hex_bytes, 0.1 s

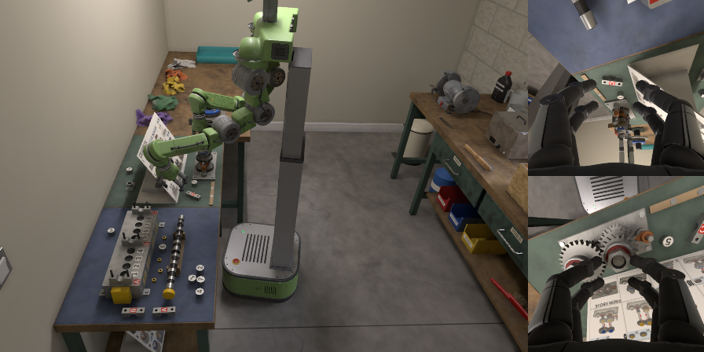R -272 1059 1732, 0 100 0, -25 0 -97, 38, tips 18 -27 147, 18 27 147, -18 26 147, -18 -27 146. L -338 1051 1379, 13 91 40, -95 0 32, 55, tips 19 36 146, 18 -36 146, -18 -35 146, -18 35 147. Base. Camera 2023, 3 58 81, 100 -5 0

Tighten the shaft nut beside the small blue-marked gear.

7FE82E7FF7FD7F652FB368008008008008008008008008008008008008008008008008008008F5800800800800800800800800800800800800800800800
